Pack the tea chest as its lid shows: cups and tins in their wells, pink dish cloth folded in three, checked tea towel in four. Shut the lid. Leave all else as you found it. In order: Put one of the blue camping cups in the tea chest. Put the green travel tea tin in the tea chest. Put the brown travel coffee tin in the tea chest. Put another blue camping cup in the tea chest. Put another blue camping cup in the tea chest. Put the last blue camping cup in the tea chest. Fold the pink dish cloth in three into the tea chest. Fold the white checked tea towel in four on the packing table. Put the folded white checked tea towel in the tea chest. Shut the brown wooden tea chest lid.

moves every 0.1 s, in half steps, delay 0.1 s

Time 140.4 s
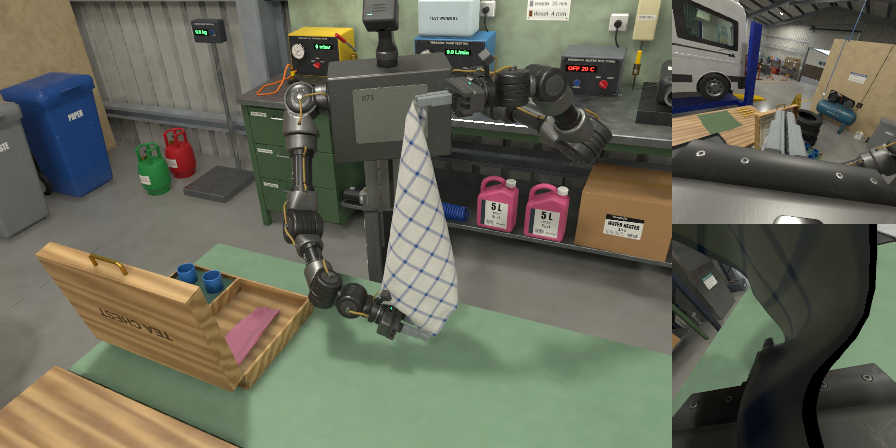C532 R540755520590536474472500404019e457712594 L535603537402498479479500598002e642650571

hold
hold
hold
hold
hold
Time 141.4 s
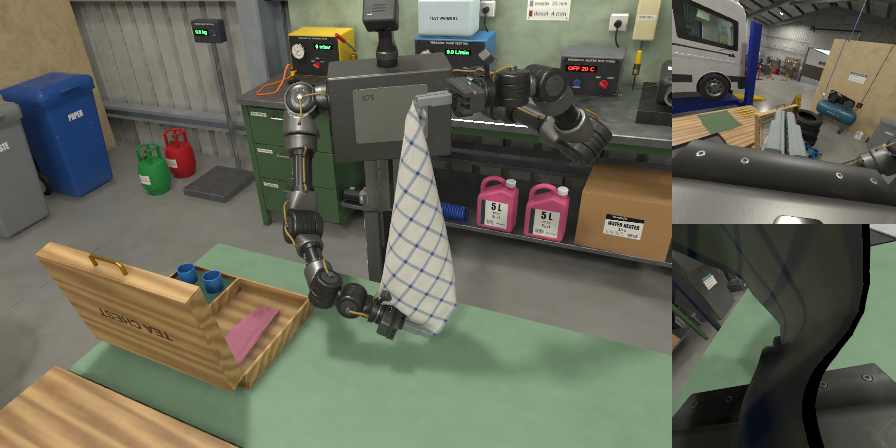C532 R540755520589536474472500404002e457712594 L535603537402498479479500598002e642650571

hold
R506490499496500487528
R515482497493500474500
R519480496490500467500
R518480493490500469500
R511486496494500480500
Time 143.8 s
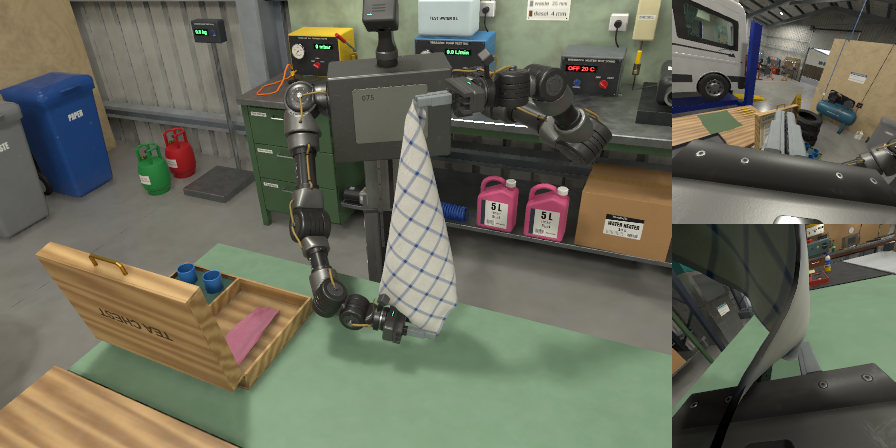C532 R544752519595513472472500404030e463708589 L535603537402498479479500598002e642650571

hold
hold
hold
hold
R502498500
hold
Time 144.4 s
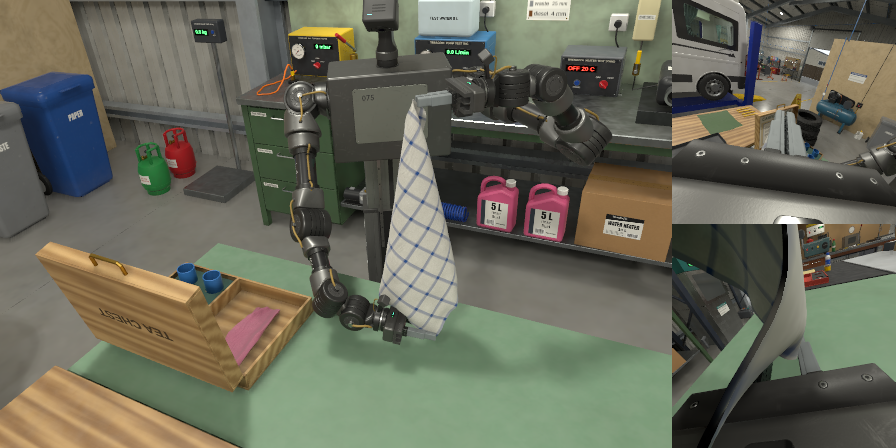C532 R544752519595513472472500404030e464708589 L535603537402498479479500598002e642650571

hold
R500500502
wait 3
R500500500500500500470
hold
hold
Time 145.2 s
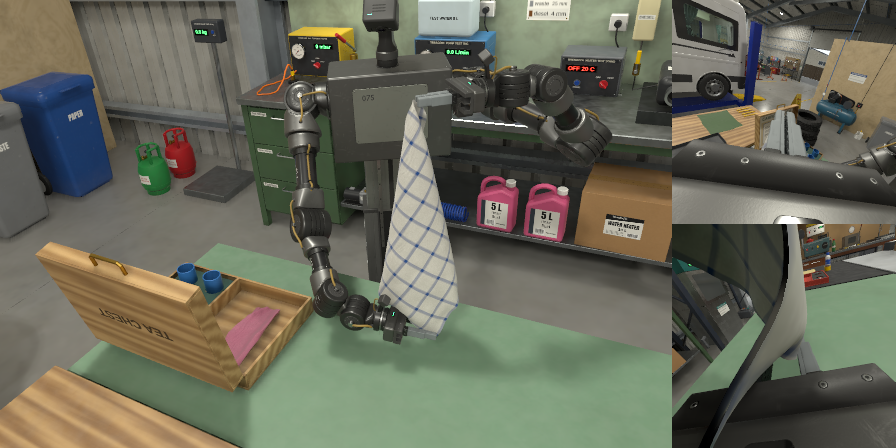C532 R544752519595513472472500404015e464708589 L535603537402498479479500598002e642650571

hold
hold
hold
hold
hold
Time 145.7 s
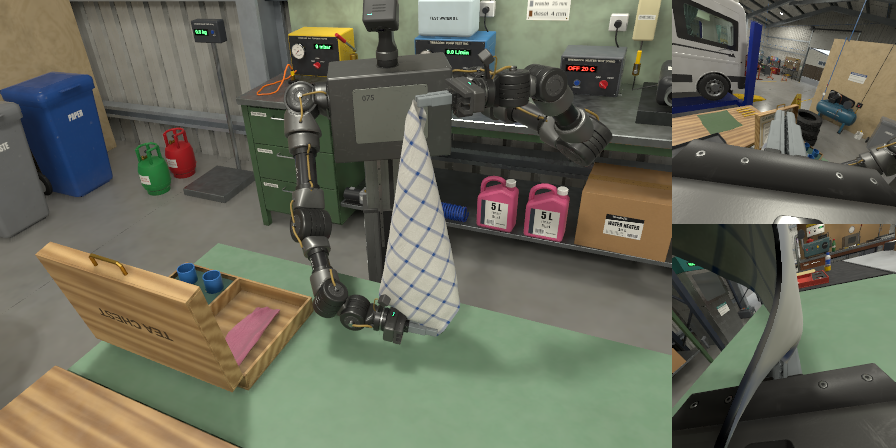C532 R544752519595513472472500404002e464708589 L535603537402498479479500598002e642650571

hold
hold
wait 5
R486478509498508498500 L517516507500496500500
R466458518498516498500e470576598 L532532513500494500500
R446446526498522498500 L545540519500492500500
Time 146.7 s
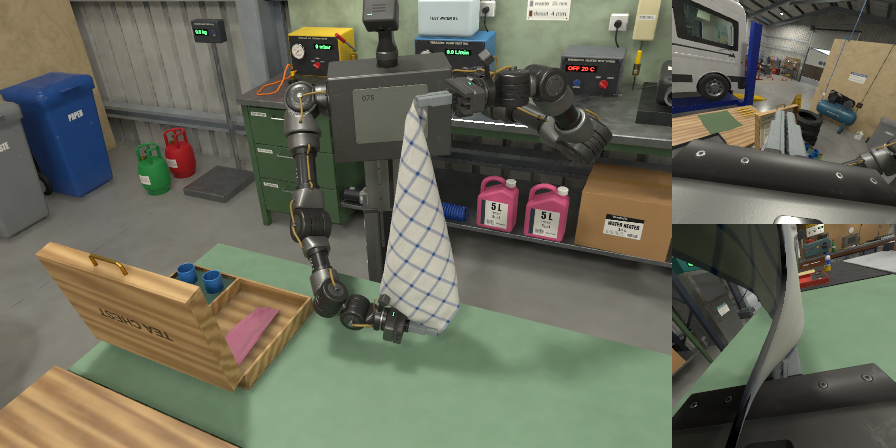C532 R544751519595513471471500404002e462710591 L536604537403498478478500598002e643650571

R439432529497526495500 L552544525500490500500
R432424533495530495500 L562556527500488500500
R424416536495532493500 L568564526500488498500
R421414537495532493500 L568564526500488498500
R421412537495532493500 L568564526500488498500
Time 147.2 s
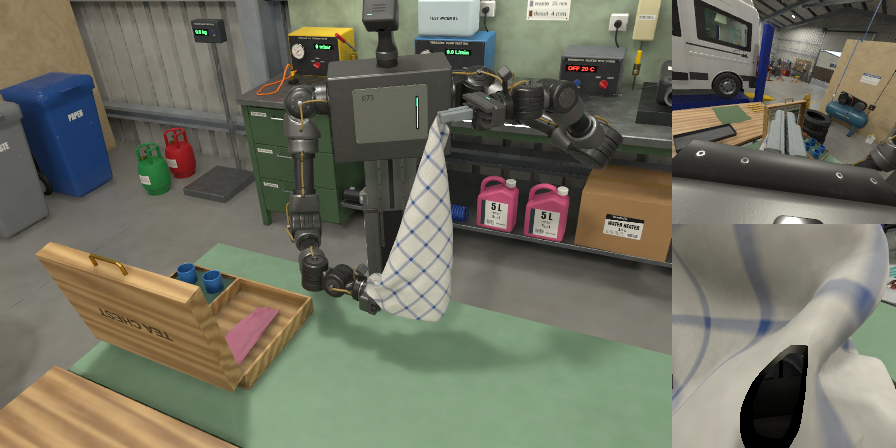C532 R529734526586510450450499413002e455727621 L550617542405498469469500595002e657661585

R424412536495534493500 L566564527500488500500
R423414538497534493500 L568564528500488500500
R421414539497532493500e505512576 L568566526500488500500
R424416542497518495500 L570564526500492500500
R426416544495500495500 L570566528500496498500
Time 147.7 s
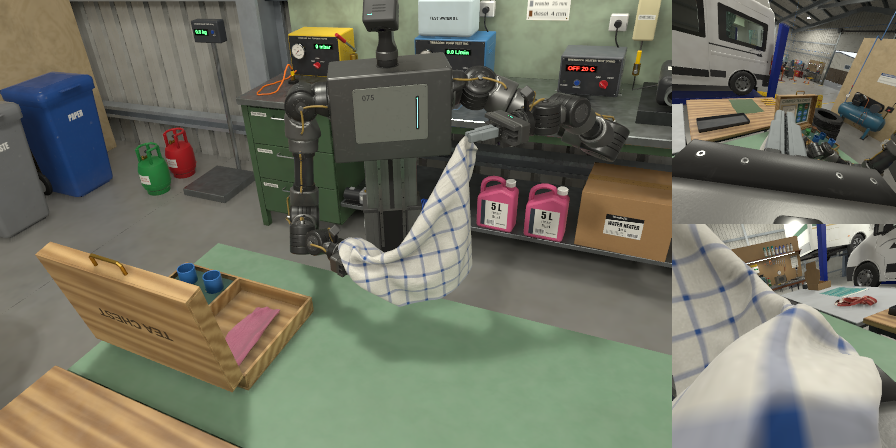C532 R507711537568504427426500432002e452732645 L569635550409499458458500591002e676668616

R427420549497484495500 L570568526
R427422551497478495500 L568570526e548434616
R426422553498474498500 L570570526e545378601
R428420553496474497500 L574568529500502498500
R428420553496474497500e427468496 L574570529e513330525
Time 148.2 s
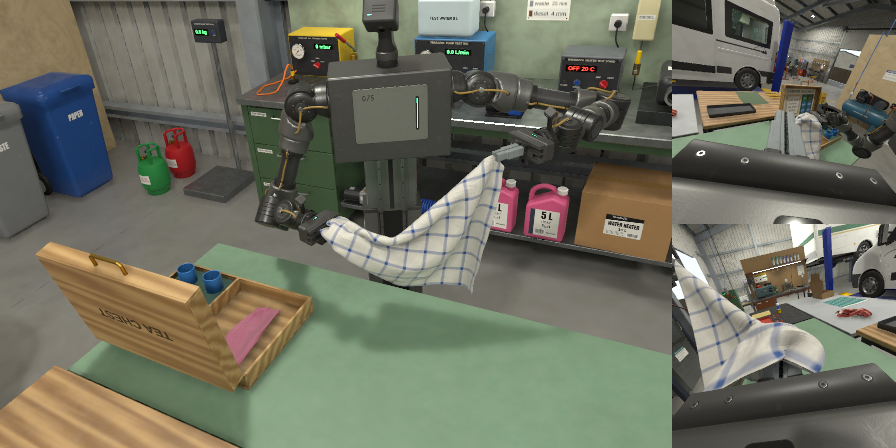C532 R490693548576501435435500424002e428726644 L586650556410500457457500590002e686654639

R428424553499474496500e394440499 L572570527500500498500e498376502
R429424551499472496500 L577570523500500498500
R431424551498472498500 L573568525
R450442537496480497500 L551548520
R478472518 L524522511
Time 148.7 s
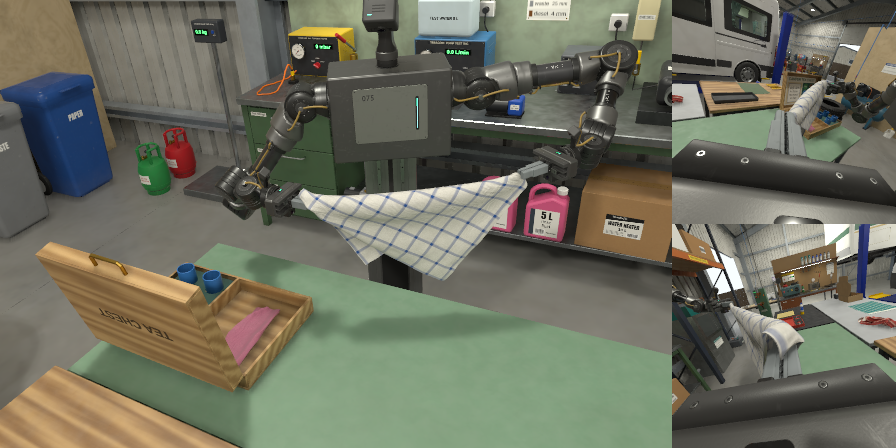C532 R471672562589498454454500411002e400708644 L605669564409502459459500591002e687626642

R497494504500498498500
R498500498
hold
L500500500
hold
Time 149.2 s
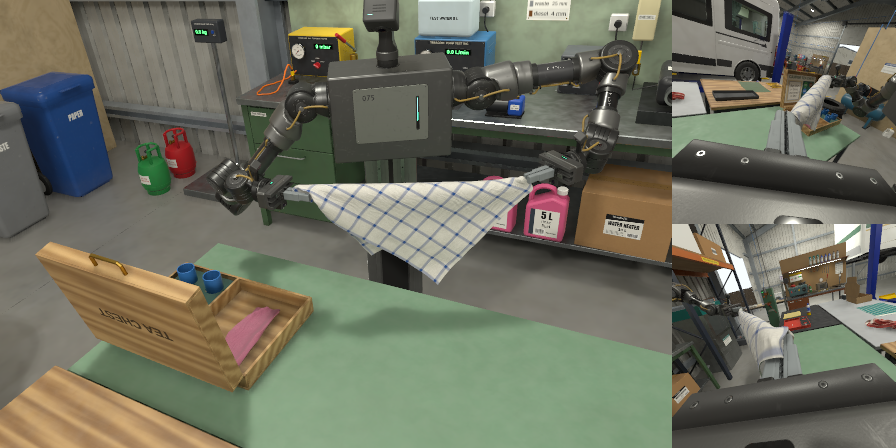C532 R470670563590497456456500410002e399708644 L607670564409502459459500591002e687626642

hold
R498500500
hold
hold
hold
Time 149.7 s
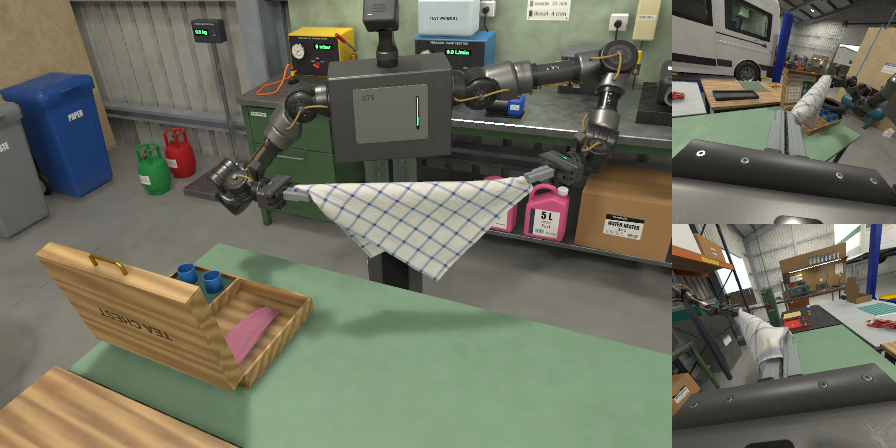C532 R469670563590497456456500410002e399708644 L607670565409502459459500591002e687626642

hold
hold
hold
hold
hold
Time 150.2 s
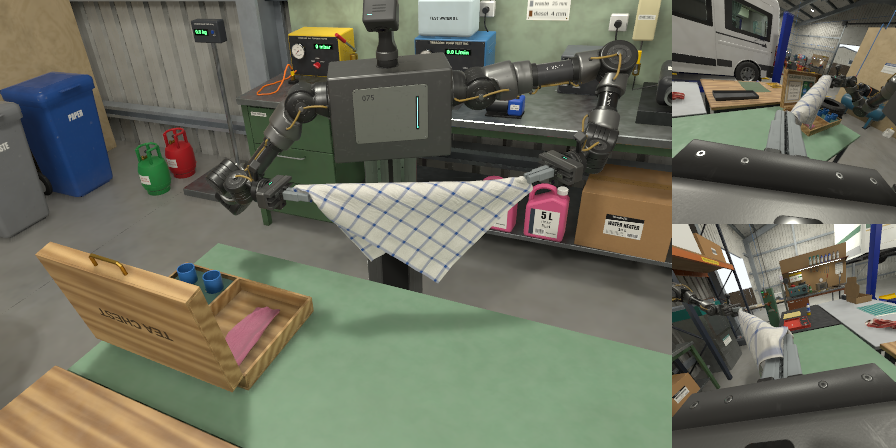C532 R469670563590497456456500410002e399708644 L607670565409502459459500591002e687626642

hold
hold
L500500500
hold
hold
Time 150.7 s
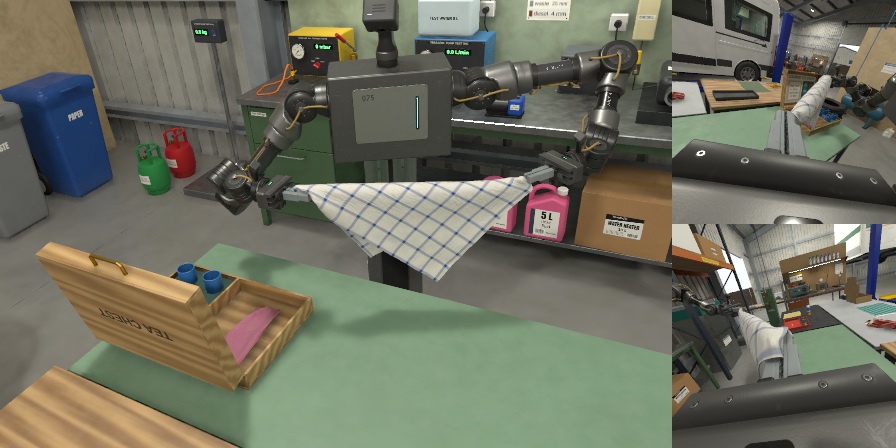C532 R469670563590497456456500410002e399708644 L607670565409502459459500591002e687626642

hold
hold
hold
hold
R500506500 L500508500
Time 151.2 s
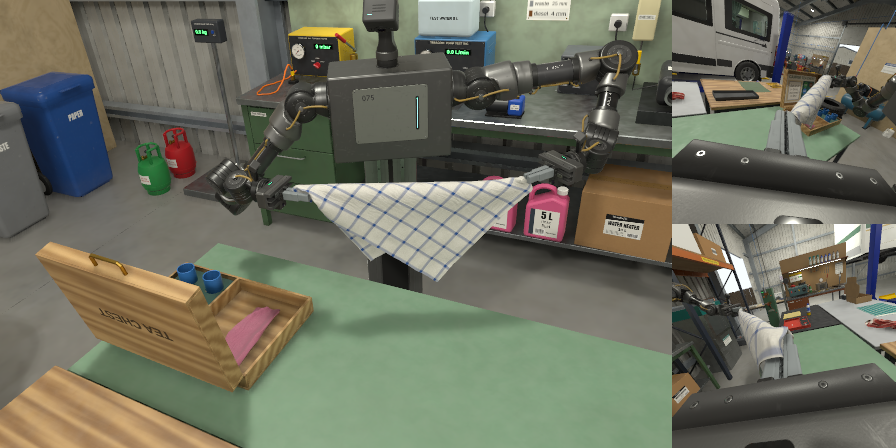C532 R469670563590497456456500410002e399708644 L607670565409502459459500591002e687626642

R498544502506508509500 L502546502500496500500
R496588501513514519500 L501588504500492500500
R494614501515520525500 L501614504500488502500
R493616495517520528500e515514538 L500616498500488500500
R493608474517522526500e522518514 L501608476505484495500
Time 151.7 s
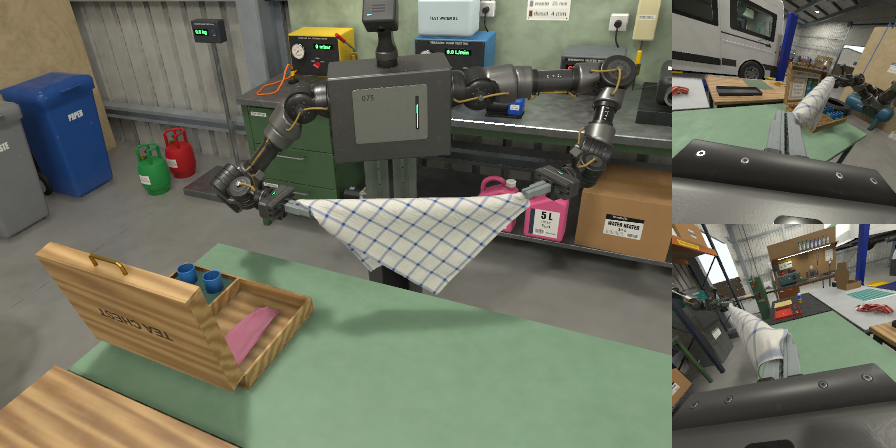C532 R468688563584512448447501415002e401710653 L607688565411501454454500589002e687646644

R492596449516524522500 L498596449511482488500
R489582422517526518500 L496582420516476481500
R489570404515528515500 L495572403521474478500
R488564396516528513500 L496564395521472476500
R490562396516528513500 L499560394521472476500
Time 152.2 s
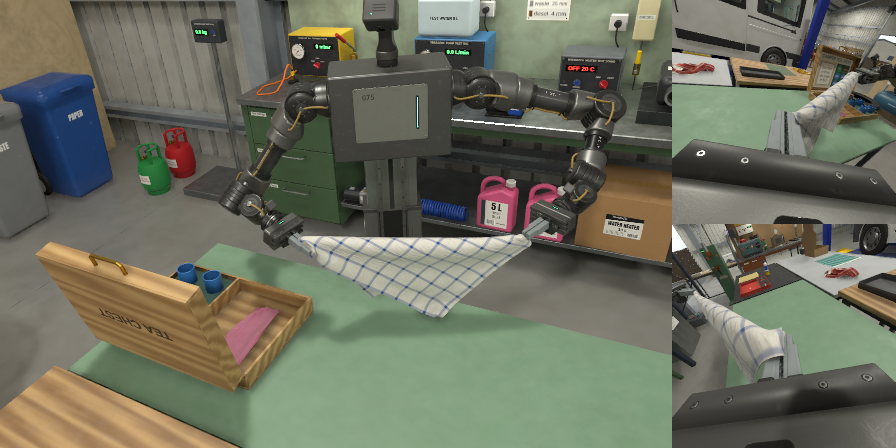C532 R466708549570532436432501427002e406714646 L606708551421515441440498580002e684664643

R490560396516528513500 L498560396522472474500
R490560396516530513500 L500562396522472474500
R487564400514528513500 L500564400521472476500
R487566402516526513500 L499566402521474478500
R489568410518520514500e551504431 L498568408522478482500
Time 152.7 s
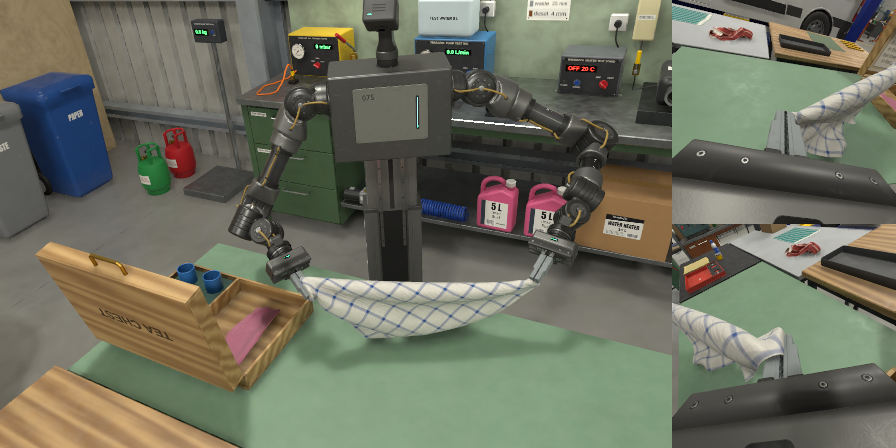C532 R464726521547549427416501446002e419718625 L606726522444543429421499562002e671684624

R492566417518514512500 L499568414521480486500
R494570425520510510500 L500570418521482488500
R494570427520508510500 L499570422521484488500
R494572429520508510500 L499572424521484488500
R492572429520508510500 L499574424521484488500
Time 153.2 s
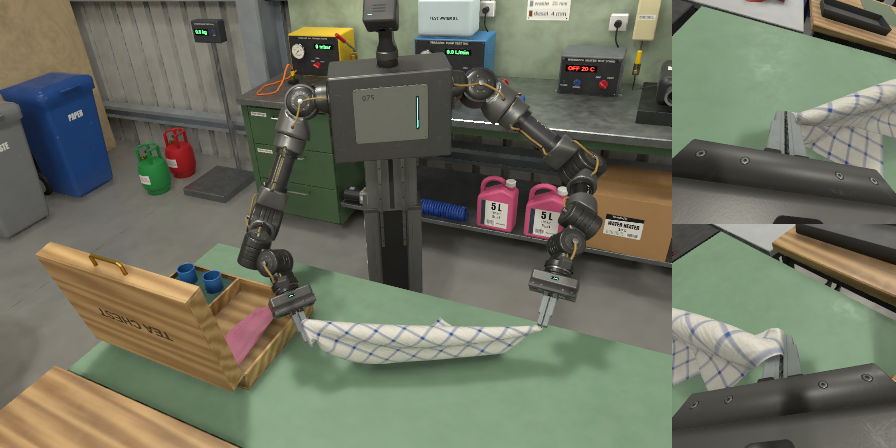C532 R463742503535564431411500454002e427715610 L605742503459560431414498550002e659691608

R494572429520510510500 L499574424521484488500
R494570429520510510500 L501572425519484487500
R494562438519508508500 L501564433516486489500
R492552445515506507500 L501556443516488491500
R493542456511506506500 L501544453514488493500
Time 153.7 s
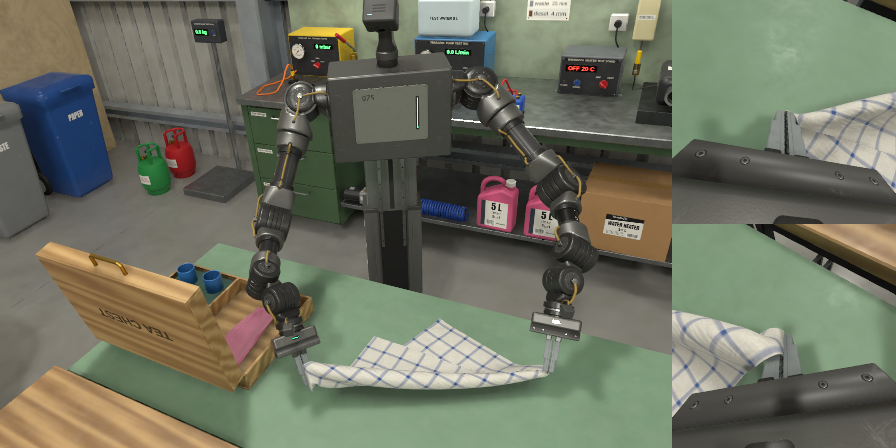C532 R462760485525578442408501460002e437704589 L605760484473574438408499539002e636692586

R497524475507504504500 L501526474
R500508492 L502510492
hold
hold
hold
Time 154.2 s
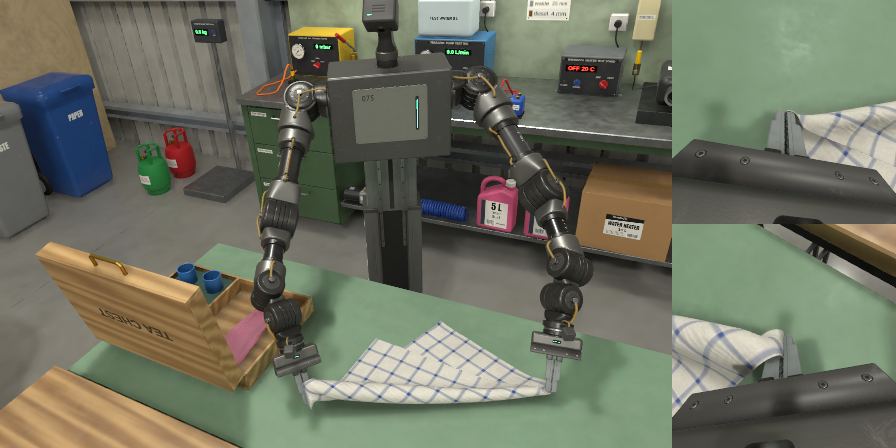C532 R461766479522581446407500462002e444694579 L605766477479579442406500534002e623688576

hold
hold
R500500498 L504500501
hold
L504500501
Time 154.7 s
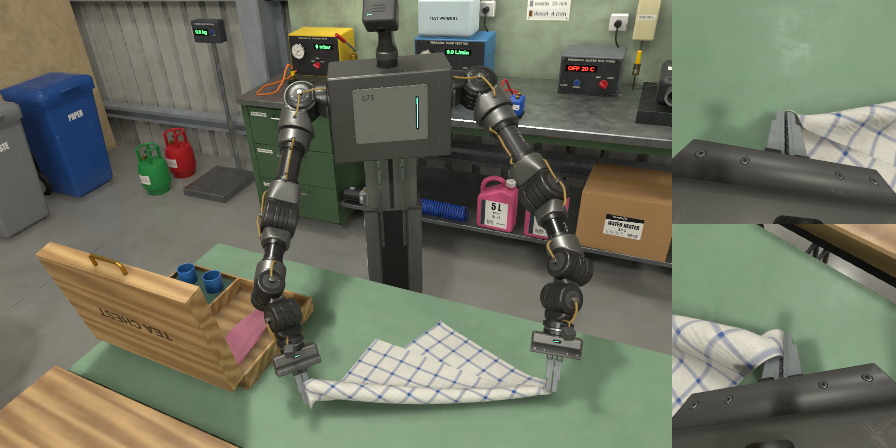C532 R461766479522581446407500462002e444694579 L605766478479578442406500534002e623688576

hold
hold
hold
hold
hold
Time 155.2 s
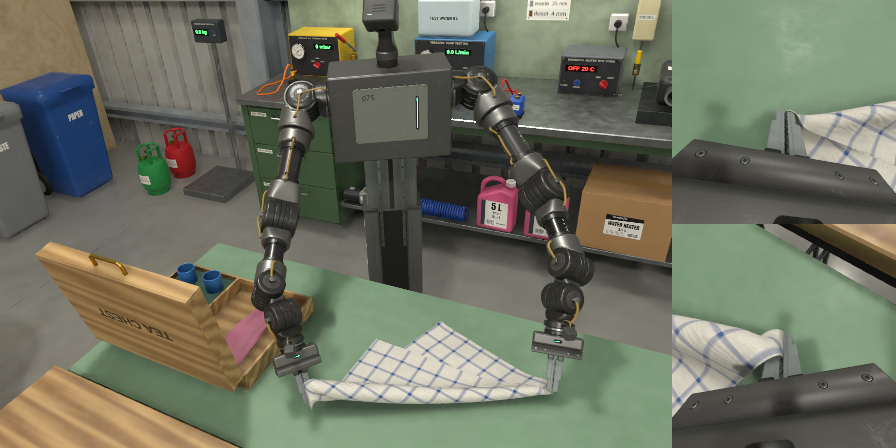C532 R461766479522581446407500462002e444694579 L605766478479578442406500534002e623688576

hold
hold
R500500500500500500534
hold
R500500500
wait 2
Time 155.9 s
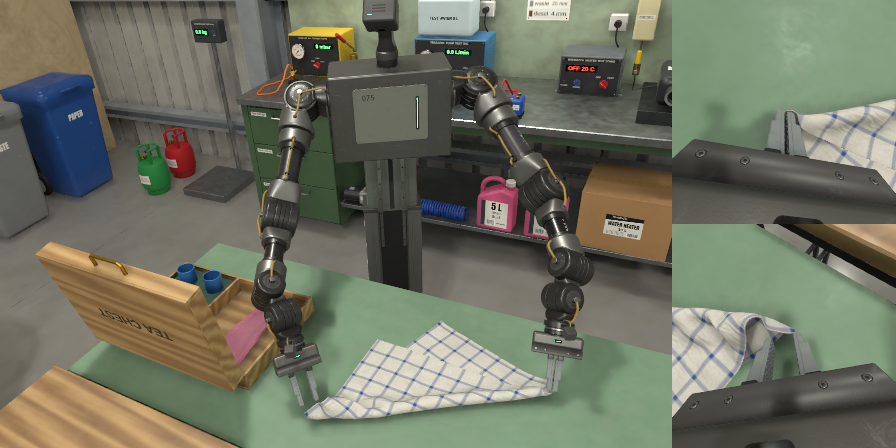C532 R461766479522581446407500462036e444694578 L605766478479578442406500534002e623688576

hold
R496498501
R485496501
R475492501
R471490500
R471482500
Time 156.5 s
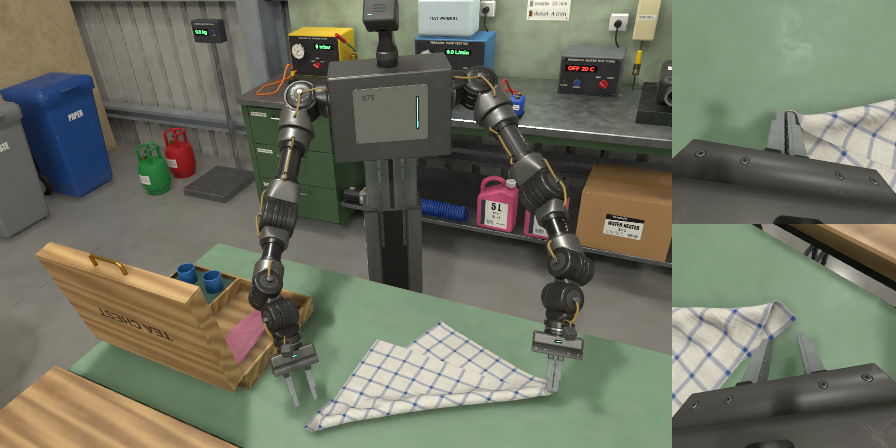C532 R458765479522581446407500462036e442693579 L605766478479578442406500534002e623688576

R475462501
R491444506
R520438524502498500500
R548450544502494502500e496548542
R569476563502492502500
